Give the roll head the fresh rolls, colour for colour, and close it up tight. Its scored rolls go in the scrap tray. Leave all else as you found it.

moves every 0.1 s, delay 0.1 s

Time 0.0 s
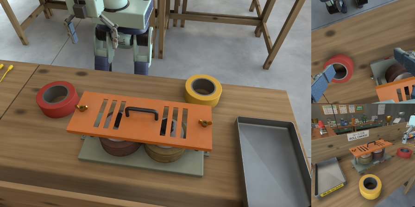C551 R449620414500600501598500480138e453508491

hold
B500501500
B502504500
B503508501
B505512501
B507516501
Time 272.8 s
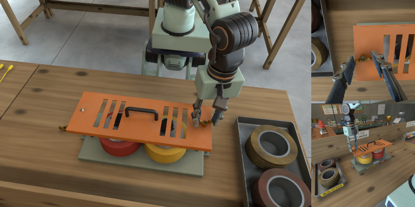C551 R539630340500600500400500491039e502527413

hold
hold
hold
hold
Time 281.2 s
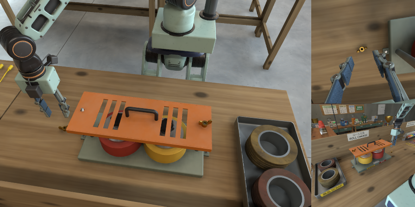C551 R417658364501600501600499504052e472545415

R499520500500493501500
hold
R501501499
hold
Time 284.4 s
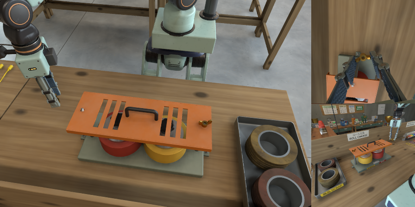C551 R426628362500600500456500590038e474532431

R534488491500455500500
R532495491500463500500
R530499492500469499500e495500508
R526500493500478499500e486506511
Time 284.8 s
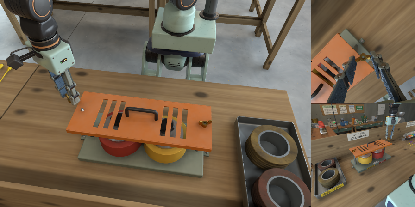C551 R441624357500600500413500550038e476529435

R519501495500486500500e486507509
R510501497
R503500499500499499500
hold
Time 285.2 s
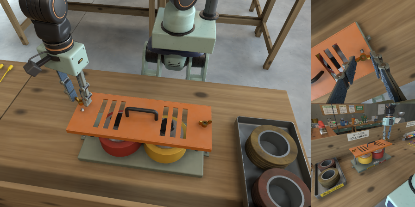C551 R446624356500600500408500538038e472531437

hold
R499502497
R499505495
R499507495
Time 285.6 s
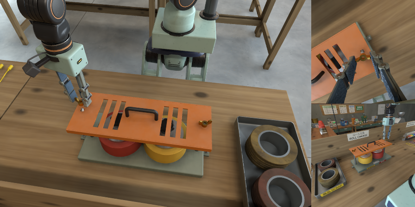C551 R446626355501600500408500538038e471532436

R499506497
R499505498
R499505499
R500505500
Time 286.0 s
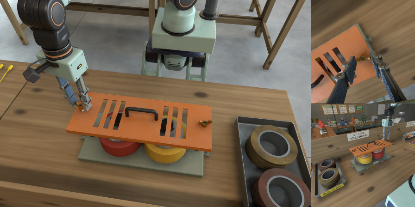C551 R445628354500600500408500538038e471533434

R500504501
R500504500
R500504500
hold
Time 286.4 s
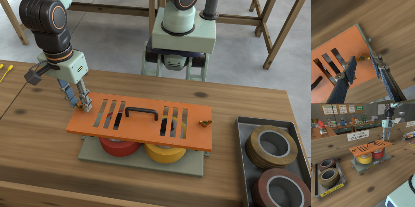C551 R445629354500600500408500539038e470533434

hold
hold
R500502500500524500500
R500502500500548500500
R500502500500557500500
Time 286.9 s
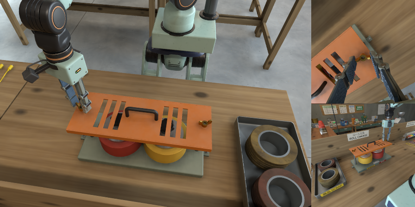C551 R445630354500600500426500568038e473532433

R500502500500558500500
R500502500500558500500
R500502499500558500500
R500502500500559499500
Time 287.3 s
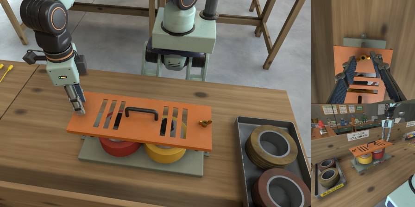C551 R445630354500600500504500600038e479529429

R500502500499559499500
R500502500500558500500
R500501499500558500500
R500501500500559500500
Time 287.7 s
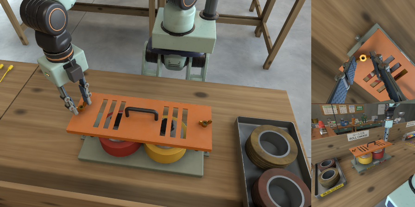C551 R445630354500600500579500562038e484527426

R500501500500559500500e509498494
R500501500500558499500
R500501500499557499500
R500501500500557500500
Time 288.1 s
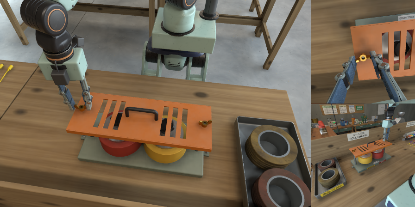C551 R445630354500600500598500480038e489526423

R500501499500558499500
R500501499500558499500
R500501499499558499500
R500501500499559499500
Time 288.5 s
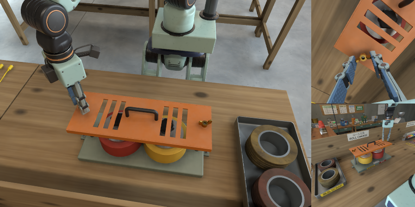C551 R445630354500600500547500412038e494526419

R500501499499558499500
R501501499499558499500
R501501499499557500500
R501501499499558500500
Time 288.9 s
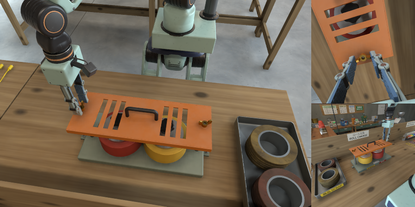C551 R445630354500600501463501407038e498526416

R500501499499558500500
R500501499499558500500
R501501499499558500500
R501501499499558500500e509502494
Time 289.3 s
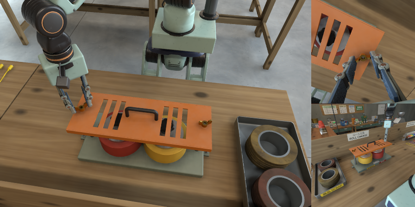C551 R445630354500600500405500468038e503527412

R501501499500558500500
R500501499500558500500
R501501499499554500500
R500501499499533500500
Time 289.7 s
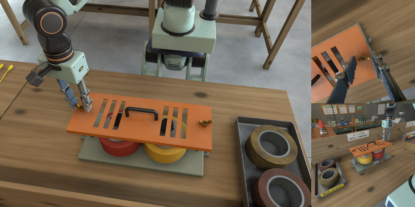C551 R445630354500600500414500550038e507529409

R500501499500512500514
hold
hold
R500499501
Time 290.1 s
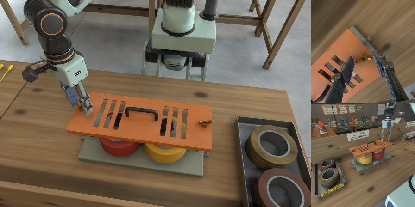C551 R445630354500600500419500559052e508529408

hold
R500500500
hold
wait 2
R500500500500475500500
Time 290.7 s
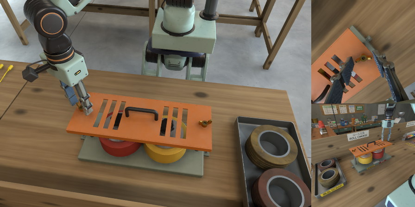C551 R445630354500600500419500559052e508529408

R500500500500450500500
R499500500500441500500
R500500500500441500500
R500500500500440501500
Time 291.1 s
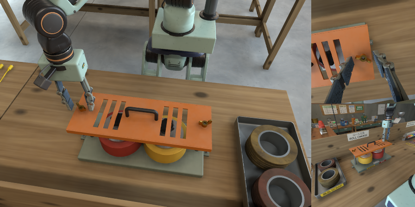C551 R445630354500600500401500483052e503528412

R500499500500440501500
R500500500500441500500
R500500500500440500500
R500500500500441500500
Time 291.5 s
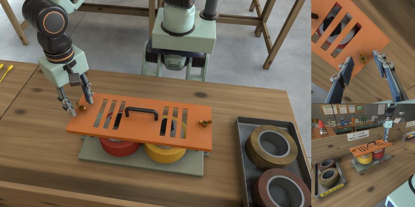C551 R445630354500600500452500412052e499526416

R500500500500440501500
R500500500500440501500e487498510
R500500500500441500500
R500500501501441500500
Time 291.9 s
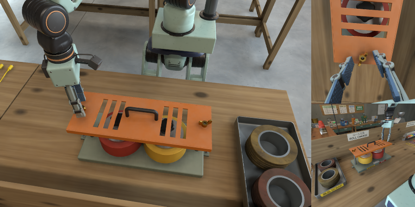C551 R445630354500600500538500408052e494526420

R500500500501440500500
R500500500500440500500
R499500500500440500500
R500500500500440501500
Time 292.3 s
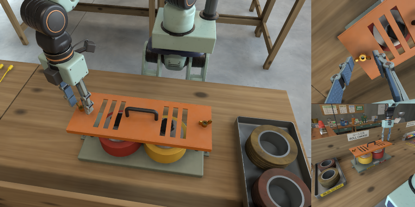C551 R445630354500600500596500473052e489526423

R500500500500441501500
R500500500500440500500
R500500500500441500500
R500500500500441500500
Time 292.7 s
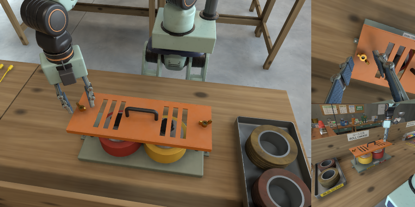C551 R445630354500600500581500558052e484527426

R501500501500441500500e485504509
R500501500500441500500
R500501500500440501500
R500500500500440501500
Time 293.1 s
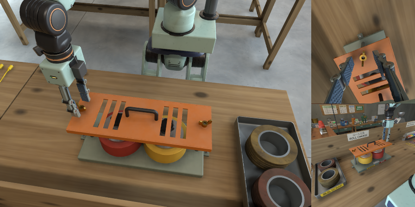C551 R445630354500600500505500600052e479529430

R500499500500440500500
R499500500500441500500
R500501500500445501500
R500500500500465501500
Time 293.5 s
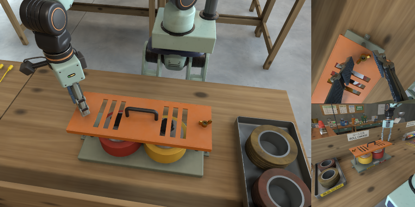C551 R445630354500600500427500568052e473531433

R500500500500488500475
hold
hold
hold
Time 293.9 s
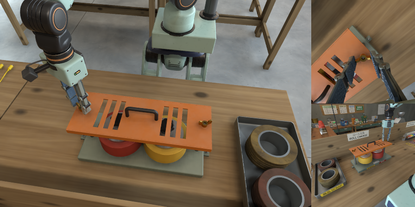C551 R445630354500600500420500559038e473532433

hold
hold
hold
hold
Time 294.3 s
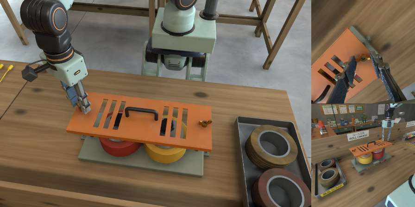C551 R445630354500600500420500560038e473532433

R501500500500525500500
R501500500500550499500
R501500500500559499500e511495494
R501500500500559499500
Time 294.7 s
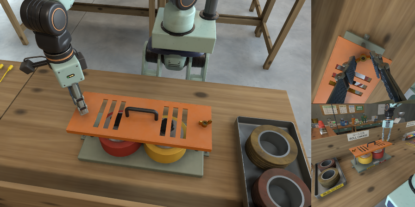C551 R445630354500600500466500594038e476530431

R501500500499560499500
R501500500499560500500
R501500500500560500500
R501500499499560500500
